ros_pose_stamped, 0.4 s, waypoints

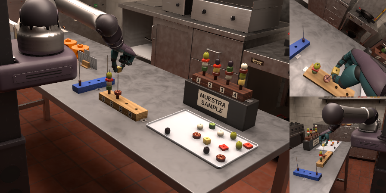R 394 79 166, -4 20 -98, 97 22 0, 7, tips 15 32 124, 16 62 125, 7 45 62, -10 43 56, -22 42 51. Base. Camera -319 -1090 657, 54 74 -41, 82 -57 5
pose: {position: {x: 0.3937, y: 0.0789, z: 0.1655}, orientation: {x: -0.619, y: -0.778, z: -0.064, w: 0.079}}
gripper: {position: 0.0069}
thumb: {thumb_x: 0.0152, thumb_y: 0.0320, thumb_z: 0.1237}
index: {index_x: 0.0156, index_y: 0.0623, index_z: 0.1249}
middle: {middle_x: 0.0066, middle_y: 0.0454, middle_z: 0.0624}
ring: {ring_x: -0.0101, ring_y: 0.0432, ring_z: 0.0556}
little: {little_x: -0.0220, little_y: 0.0420, little_z: 0.0507}
base: {forward: 0.0000, left: 0.0000, turn_left: 0.000}

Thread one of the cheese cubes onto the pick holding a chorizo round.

pose: {position: {x: 0.3937, y: 0.0787, z: 0.1607}, orientation: {x: -0.619, y: -0.779, z: -0.064, w: 0.080}}
gripper: {position: 0.0000}
thumb: {thumb_x: 0.0154, thumb_y: 0.0391, thumb_z: 0.1217}
index: {index_x: 0.0164, index_y: 0.0554, index_z: 0.1229}
middle: {middle_x: 0.0066, middle_y: 0.0454, middle_z: 0.0623}
ring: {ring_x: -0.0104, ring_y: 0.0426, ring_z: 0.0557}
little: {little_x: -0.0210, little_y: 0.0406, little_z: 0.0520}
base: {forward: -0.0003, left: 0.0004, turn_left: 0.000}
